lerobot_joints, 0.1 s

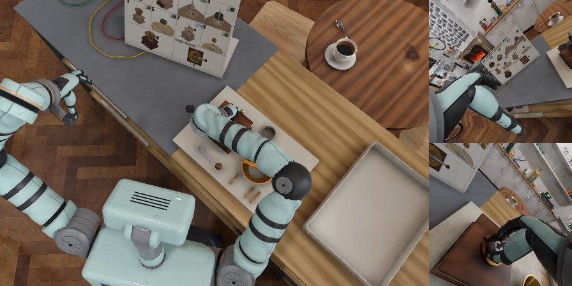R joints 149 50 -113 102 -117 97 -98, 577 -107 101, 0 -1 -100, 80 -60 1, 36, tips 12 17 104, 18 67 105, 4 63 105. L joints 153 83 -69 95 160 -143 105, 445 247 371, 0 0 -100, -100 0 0, 81, tips 13 10 103, 18 -89 104, 3 -90 105. Torso joints 105. Base. Camera 184 -149 1073, 30 6 -95, 22 -98 0
{"right_j1.pos": 148.8, "right_j2.pos": 49.9, "right_j3.pos": -113.2, "right_j4.pos": 102.0, "right_j5.pos": -116.9, "right_j6.pos": 97.3, "right_j7.pos": -98.2, "right_grip.pos": 44, "right_thumb_x.pos": 12.0, "right_thumb_y.pos": 16.9, "right_thumb_z.pos": 104.2, "right_index_x.pos": 17.8, "right_index_y.pos": 67.3, "right_index_z.pos": 105.3, "right_middle_x.pos": 3.9, "right_middle_y.pos": 63.4, "right_middle_z.pos": 104.6, "left_j1.pos": 152.5, "left_j2.pos": 82.7, "left_j3.pos": -68.8, "left_j4.pos": 94.8, "left_j5.pos": 159.8, "left_j6.pos": -143.2, "left_j7.pos": 105.1, "left_grip.pos": 100, "left_thumb_x.pos": 12.7, "left_thumb_y.pos": 10.3, "left_thumb_z.pos": 103.3, "left_index_x.pos": 17.8, "left_index_y.pos": -89.0, "left_index_z.pos": 104.3, "left_middle_x.pos": 3.4, "left_middle_y.pos": -89.5, "left_middle_z.pos": 105.3, "t1.pos": 104.7, "forward.pos": 0.0, "left.pos": 0.0, "turn_left.pos": 0.0}

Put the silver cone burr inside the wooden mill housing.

{"right_j1.pos": 150.1, "right_j2.pos": 50.1, "right_j3.pos": -113.2, "right_j4.pos": 101.5, "right_j5.pos": -116.1, "right_j6.pos": 98.2, "right_j7.pos": -99.8, "right_grip.pos": 56, "right_thumb_x.pos": 13.0, "right_thumb_y.pos": 7.9, "right_thumb_z.pos": 105.1, "right_index_x.pos": 17.8, "right_index_y.pos": 65.3, "right_index_z.pos": 105.3, "right_middle_x.pos": 4.0, "right_middle_y.pos": 66.0, "right_middle_z.pos": 105.2, "left_j1.pos": 152.7, "left_j2.pos": 82.7, "left_j3.pos": -68.9, "left_j4.pos": 94.8, "left_j5.pos": 160.0, "left_j6.pos": -143.3, "left_j7.pos": 105.2, "left_grip.pos": 100, "left_thumb_x.pos": 12.7, "left_thumb_y.pos": 10.3, "left_thumb_z.pos": 103.3, "left_index_x.pos": 17.8, "left_index_y.pos": -89.0, "left_index_z.pos": 104.3, "left_middle_x.pos": 3.4, "left_middle_y.pos": -89.5, "left_middle_z.pos": 105.3, "t1.pos": 104.5, "forward.pos": 0.1, "left.pos": -0.1, "turn_left.pos": 0.0}
